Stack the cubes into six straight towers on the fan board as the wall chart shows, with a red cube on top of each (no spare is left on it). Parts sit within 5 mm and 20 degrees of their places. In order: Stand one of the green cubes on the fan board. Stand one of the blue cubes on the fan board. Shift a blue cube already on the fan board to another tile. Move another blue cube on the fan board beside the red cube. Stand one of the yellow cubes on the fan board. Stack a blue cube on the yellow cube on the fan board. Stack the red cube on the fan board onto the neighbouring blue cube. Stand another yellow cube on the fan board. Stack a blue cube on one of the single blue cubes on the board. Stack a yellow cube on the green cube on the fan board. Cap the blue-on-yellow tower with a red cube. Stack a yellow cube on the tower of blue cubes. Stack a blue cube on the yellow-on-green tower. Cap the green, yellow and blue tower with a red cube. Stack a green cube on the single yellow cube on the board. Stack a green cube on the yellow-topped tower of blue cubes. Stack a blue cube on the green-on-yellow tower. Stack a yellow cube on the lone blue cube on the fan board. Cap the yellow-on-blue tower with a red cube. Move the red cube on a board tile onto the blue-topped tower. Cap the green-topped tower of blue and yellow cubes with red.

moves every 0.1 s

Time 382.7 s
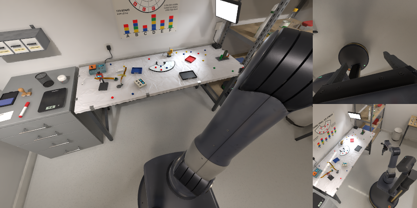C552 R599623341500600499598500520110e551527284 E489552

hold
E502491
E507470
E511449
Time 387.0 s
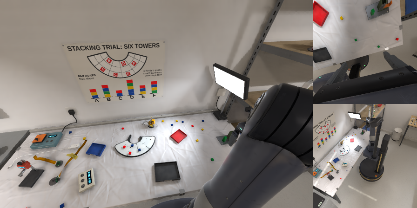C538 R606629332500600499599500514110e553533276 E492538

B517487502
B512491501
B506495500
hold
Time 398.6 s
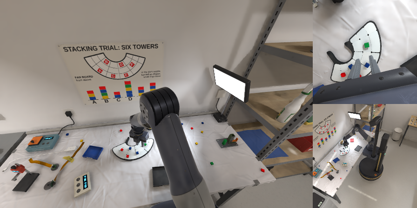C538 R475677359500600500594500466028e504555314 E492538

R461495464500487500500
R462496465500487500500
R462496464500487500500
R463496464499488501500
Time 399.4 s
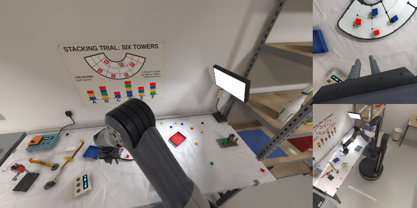C538 R441674329501600501600499504028e487553297 E492538

R463499464499487501500
R462500464499487500500
R462500465500487500500
R463500465500487501500
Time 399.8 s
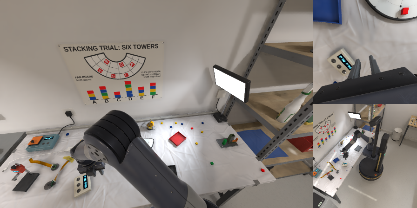C538 R424675314501600501597499524028e479556289 E492538

R463501464500487501500
R463501465500488501500
R463501465499488500500
R463500465499487500500
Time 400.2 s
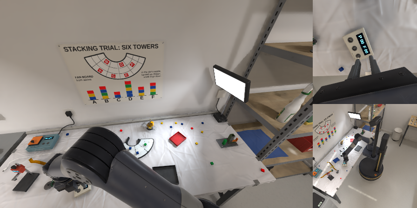C538 R407675299501600500591499542028e470561281 E492538

R462500464500487501500
R463501465500488501500
R466504468500488500500
R470506472500489500500
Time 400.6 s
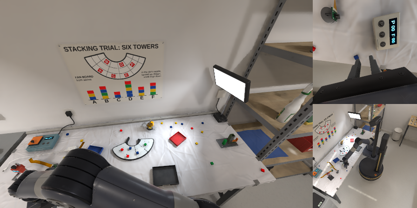C538 R391677284501600501581499558028e462570273 E492538

R479506480499493501500
R487504487499496501500
R495501494
hold
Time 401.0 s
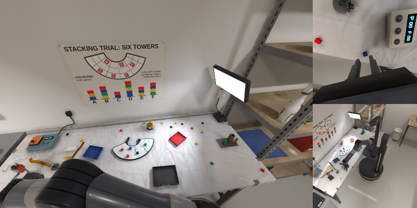C538 R386678279500600500578500563028e458576270 E492538

hold
hold
R500500500
R500503501500499500500
R501509502
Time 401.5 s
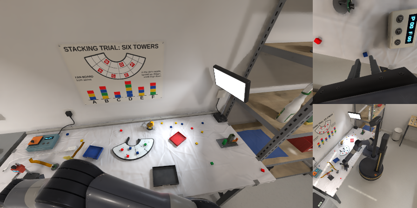C538 R386679280500600500578500563028e457576270 E492538

R501515502
R501518502
R501516501500499500500
R501511501
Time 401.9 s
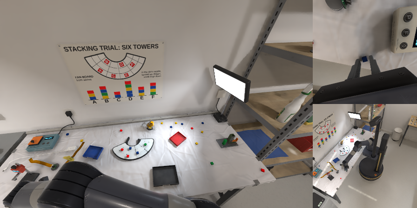C538 R386687280500600500577500564028e455580271 E492538

R501506500
R501504500
hold
hold
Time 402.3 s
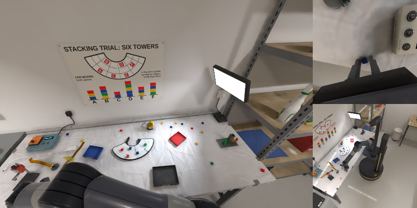C538 R386688280500600500577500564028e455582271 E492538

R501499500500500500472
hold
hold
hold
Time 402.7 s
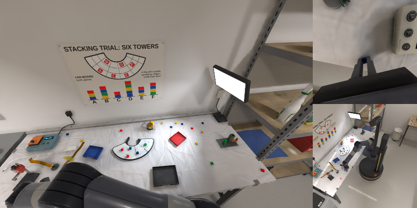C538 R386688280501600500577500564014e455582271 E492538

hold
hold
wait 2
R501492500
R503484502500501501500
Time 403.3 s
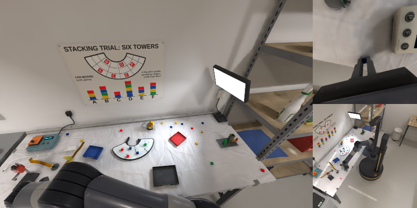C538 R386686281500600500577500564014e455581271 E492538

R511476511500506501500
R520472522500511500500
R528476532500515500500
R532485538500517499500
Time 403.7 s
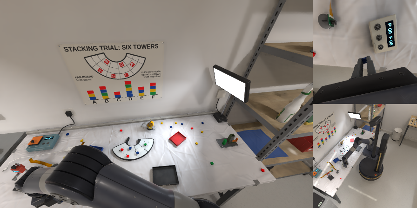C538 R395677291499600500587501549014e462570275 E492538

R535492541500519499500
R536497541500519500500
R536499541500519500500
R536499541500519500500
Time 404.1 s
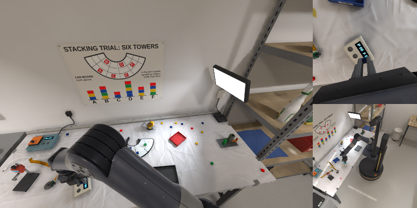C538 R411675309500600499598501522014e470563284 E492538

R536499540501519500500
R536498541501519500500
R536498541500520499500
R535499540500519499500
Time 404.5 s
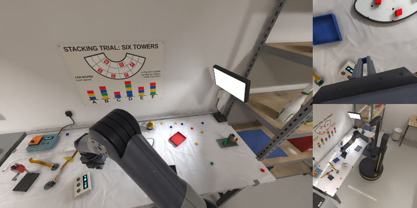C538 R426675327500600500600500492014e478559293 E492538

R535500540500519500500
R535501540501519500500
R534502538501518500500
R531502534500516500500
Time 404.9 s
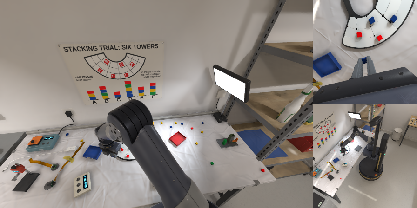C538 R441676343499600500594500465014e485558302 E492538

R523501525500512500500
R515501516500507500500
R507500507501503500500
hold
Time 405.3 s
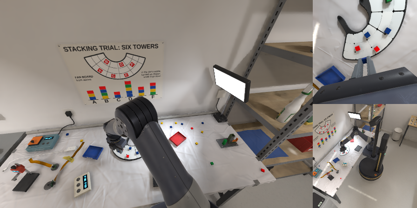C538 R446676349500600500590501457014e489559307 E492538

hold
hold
hold
R500505500
R500512500500501500500
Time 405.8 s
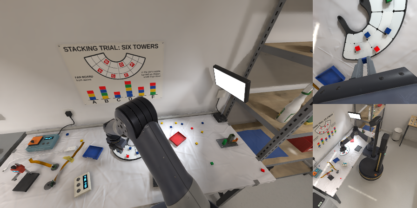C538 R446677349500600500590501457014e488559307 E492538

R500517500
R501518500
R501514500
R501508499
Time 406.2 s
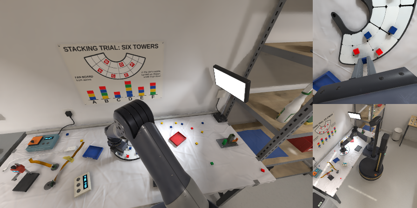C538 R446685350500600500590500456014e486563309 E492538

R501504499
R501503499
hold
R501500500500500500514
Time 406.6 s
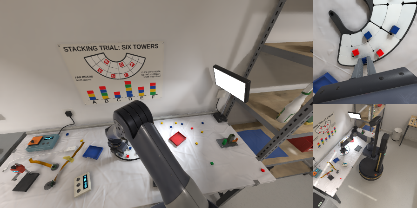C538 R446686349500600500590500456014e485564310 E492538

hold
hold
hold
hold
hold
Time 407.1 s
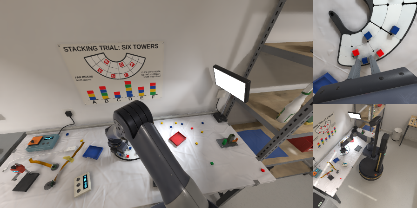C538 R446686350500600500590500456028e485564310 E492538

R500494499
R501487500
R506479504500496500500
R512475508500492500500
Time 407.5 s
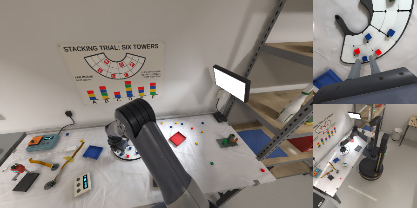C538 R447680351500600500592500460028e488562309 E492538

R518480514500488500500
R521490518500485500500
R522496519500485500500
R520499516500487500500
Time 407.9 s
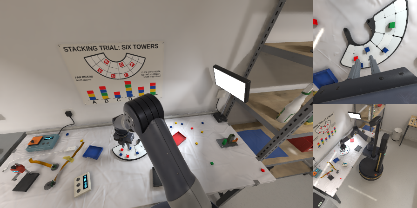C538 R456676358500600500598500480028e494559311 E492538

R514499511500490500500
R509500506500494499500
R505500502
R502499501501499500500
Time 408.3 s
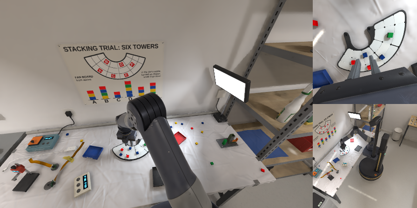C538 R459676361500600500599500487028e495559313 E492538

R501499500
hold
R501500499
R501505499
R501512498500499500500
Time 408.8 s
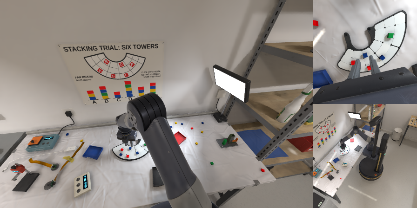C538 R459677361500600500599500488028e495559313 E492538

R502517498
R502517499500499500500
R501513499
R501509499
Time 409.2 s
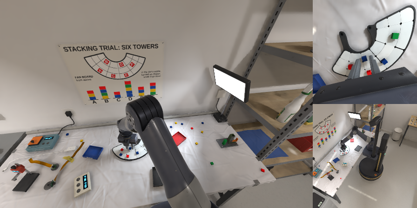C538 R459684360500600500599500489028e493563315 E492538

R501505499
R501503500
hold
hold
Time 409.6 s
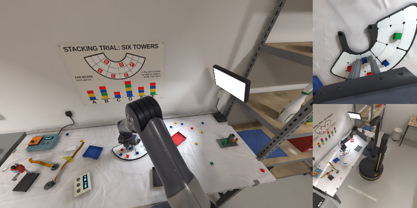C538 R459686360500600500599500489028e493564316 E492538

R501499499500500500472
hold
hold
hold
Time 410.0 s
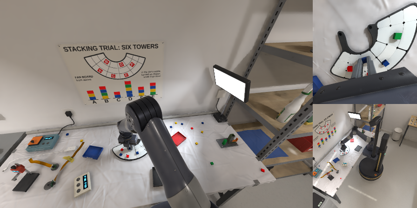C538 R459686360501600500599500489014e493564316 E492538

hold
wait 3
R501493499500499501500
R502486500500498501500
R506482501500493500500
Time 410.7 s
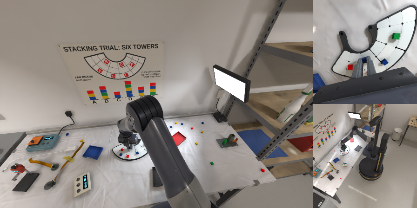C538 R459684360500600500600500491014e494563315 E492538

R509482502500488500500
R510487503500484500500
R511491504500482500500
R512495504500482500500
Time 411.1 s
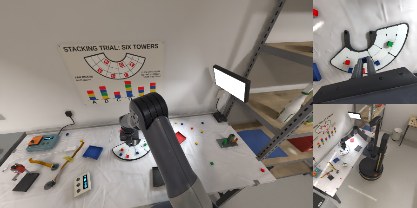C538 R463678362500600500599500513014e497559314 E492538

R512496504500482500500
R511496503501482500500
R511496503501482500500
R511497503500483500500
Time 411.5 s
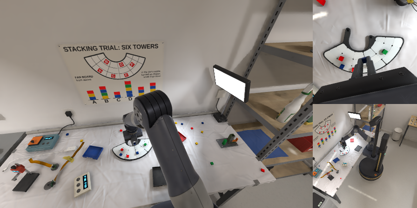C538 R468677364500600500592500540014e500557314 E492538

R510498503500485500500
R508498502500489500500
R505499501500493500500
R503499500
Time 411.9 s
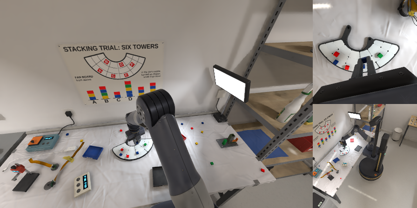C538 R471676365500600500583501556014e502557315 E492538

hold
hold
hold
R500506499
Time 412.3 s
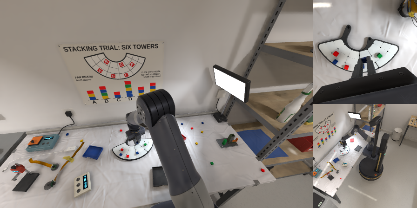C538 R471676365500600500583501556014e502557315 E492538

R500513499
R501518498
R501518498
R501514499
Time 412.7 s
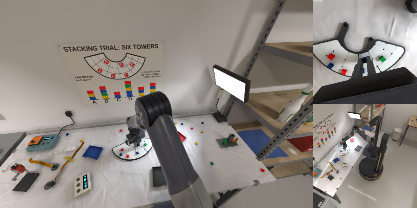C538 R471684364500600499583501556014e500561318 E492538

R500509500
R501505500
R501503499
hold
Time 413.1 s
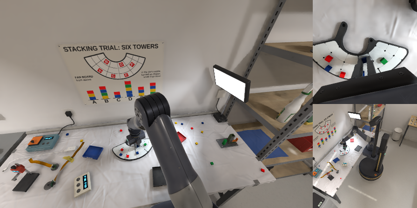C538 R471686364500600500583500556014e499563319 E492538

R501500499500500500514
hold
hold
hold
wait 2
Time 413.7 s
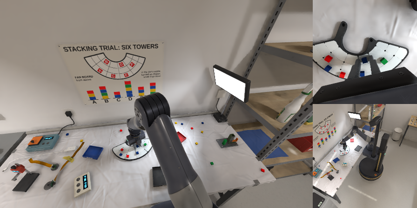C538 R471687364500600500583500556028e499563319 E492538

R501493499
R501485498
R502478491500504500500
R502474483500509500500
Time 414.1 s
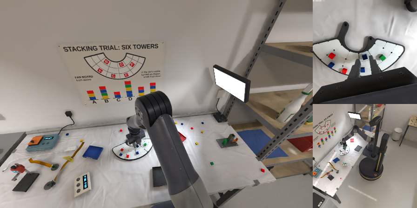C538 R471681363500600500584500554028e501559316 E492538

R503481477500513500500
R504492476500514500500
R503498480500511500500
R502499488500507500500
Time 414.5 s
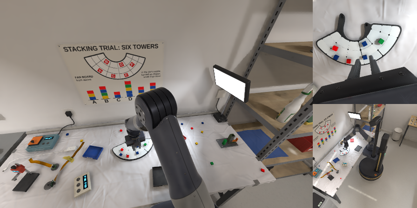C538 R472676354500600500593500537028e502552309 E492538

R501499494
R501499498500501500500
hold
hold
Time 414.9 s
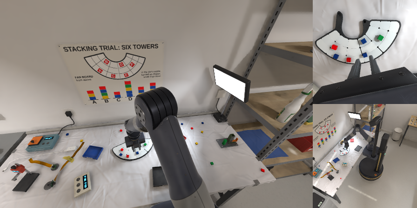C538 R472676352500600500594500534028e502552309 E492538

R501506499
R501513499
R501518499500499500500
R501518500
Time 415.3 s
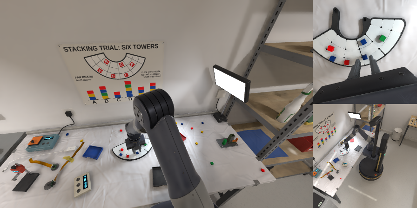C538 R472682352500600500594500535028e500554311 E492538

R501514500
R501509500
R501505499
R501503499
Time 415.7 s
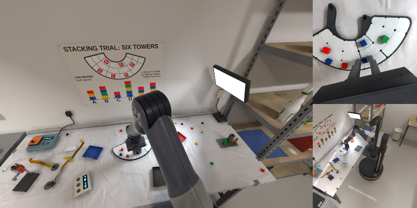C538 R472686352500600500594500535028e499557313 E492538

hold
hold
R501499500500500500472
hold
hold
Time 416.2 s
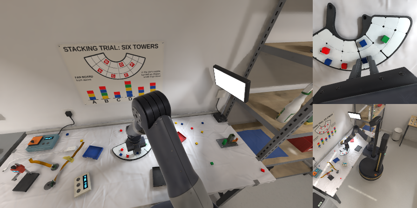C538 R472687352500600500594500535018e499558314 E492538

hold
hold
hold
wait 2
R501492499
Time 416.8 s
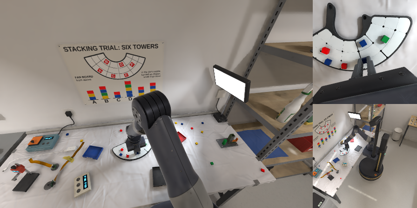C538 R472687352500600500594500535014e499558314 E492538

R500486499500498500500
R499483498500492500500
R497485497500487500500
R496489496500484500500
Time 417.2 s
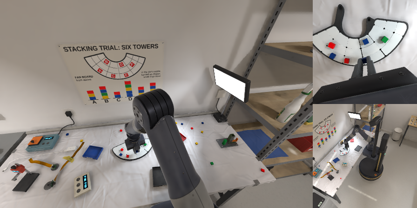C538 R471680352500600500589500545014e500554310 E492538

R496493497500482500500
R496496497500481500500
R496497496500481500500
R496497496500482500500
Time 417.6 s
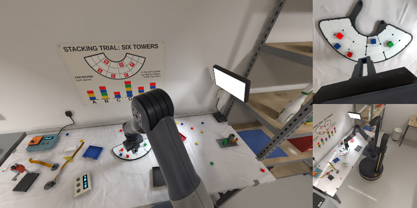C538 R469678350500600500573500568014e500553309 E492538

R496497497500482500500
R496497497500482500500
R496497496500482500500
R496497496500482501500
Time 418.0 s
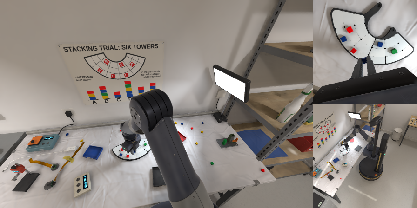C538 R467677349500600500552500585014e499553307 E492538

R496498497500481501500
R496498497500481500500
R496498496500482500500
R496498496501482500500
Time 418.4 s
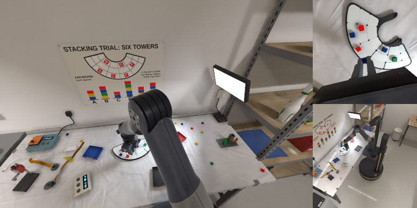C538 R465677348500600500526500597014e498552307 E492538

R497498496501481500500
R497498497500483500500
R497498497500485500500
R497499498500489500500
